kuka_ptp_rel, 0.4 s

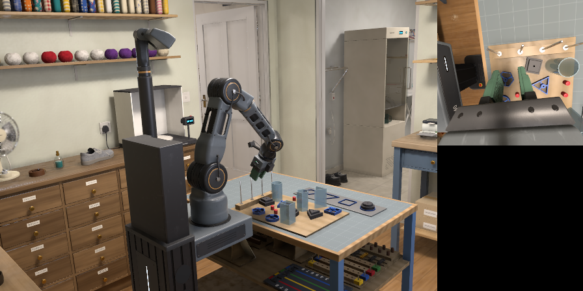R joints 2 13 126 39 52 56, 405 82 164, -4 50 -87, 100 9 0, 30. Torso joints 555. Base. Camera -852 -1131 695, 64 74 -22, 75 -66 -6

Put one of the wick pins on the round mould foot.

PTP_REL {A1 -7.11, A2 -0.42, A3 2.47, A4 -2.72, A5 0.21, A6 -4.30}
